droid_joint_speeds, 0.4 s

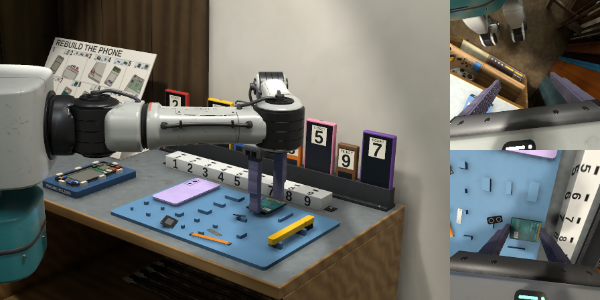R joints 88 92 -88 94 -90 90 -48, 360 -563 29, 0 0 -100, 77 -64 0, 77. L joints 116 45 -88 121 -64 97 -102, 337 159 181, 0 0 -100, 0 100 0, 128. Torso joints 265. Camera -1168 -424 639, 95 -3 -31, -3 -100 1

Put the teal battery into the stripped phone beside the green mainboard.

[0.03, 0.00, 0.04, 0.00, 0.00, 0.07, 0.00, 0.44, 0.00, 0.00, 0.00, 0.00, 0.00, 0.00, 0.00, 0.00, 0.000]
